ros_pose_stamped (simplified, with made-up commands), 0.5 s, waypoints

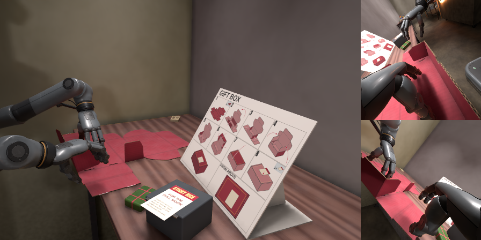R 483 -143 74, 47 17 -87, 81 30 50, 65, tips 17 6 123, 27 87 125, 6 87 124, -16 87 121. L 530 123 30, -7 3 -100, -14 99 4, 96, tips 17 13 122, 29 -107 123, 6 -105 125, -18 -107 121. Base. Camera 363 -856 429, 49 82 -29, 86 -51 2
right_pose: {position: {x: 0.4831, y: -0.1430, z: 0.0740}, orientation: {x: 0.551, y: 0.794, z: 0.211, w: 0.148}}
right_gripper: {position: 0.0652}
right_thumb: {thumb_x: 0.0171, thumb_y: 0.0056, thumb_z: 0.1232}
right_index: {index_x: 0.0273, index_y: 0.0872, index_z: 0.1245}
right_middle: {middle_x: 0.0056, middle_y: 0.0874, middle_z: 0.1244}
right_ring: {ring_x: -0.0162, ring_y: 0.0870, ring_z: 0.1206}
left_pose: {position: {x: 0.5305, y: 0.1229, z: 0.0304}, orientation: {x: 0.072, y: -0.997, z: -0.020, w: 0.035}}
left_gripper: {position: 0.0960}
left_thumb: {thumb_x: 0.0173, thumb_y: 0.0128, thumb_z: 0.1219}
left_index: {index_x: 0.0291, index_y: -0.1066, index_z: 0.1232}
left_middle: {middle_x: 0.0056, middle_y: -0.1050, middle_z: 0.1251}
left_ring: {ring_x: -0.0180, ring_y: -0.1069, ring_z: 0.1213}
base: {forward: 0.0000, left: 0.0000, turn_left: 0.000}

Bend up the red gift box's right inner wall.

right_pose: {position: {x: 0.4899, y: -0.1654, z: 0.0050}, orientation: {x: 0.571, y: 0.754, z: 0.260, w: 0.194}}
right_thumb: {thumb_x: 0.0170, thumb_y: 0.0059, thumb_z: 0.1232}
right_index: {index_x: 0.0271, index_y: 0.0878, index_z: 0.1244}
right_middle: {middle_x: 0.0056, middle_y: 0.0875, middle_z: 0.1244}
right_ring: {ring_x: -0.0162, ring_y: 0.0864, ring_z: 0.1206}
left_pose: {position: {x: 0.5752, y: 0.1600, z: 0.0215}, orientation: {x: 0.128, y: -0.990, z: -0.044, w: -0.035}}
left_thumb: {thumb_x: 0.0173, thumb_y: 0.0125, thumb_z: 0.1223}
left_index: {index_x: 0.0292, index_y: -0.1065, index_z: 0.1237}
left_middle: {middle_x: 0.0056, middle_y: -0.1067, middle_z: 0.1243}
left_ring: {ring_x: -0.0184, ring_y: -0.1070, ring_z: 0.1213}
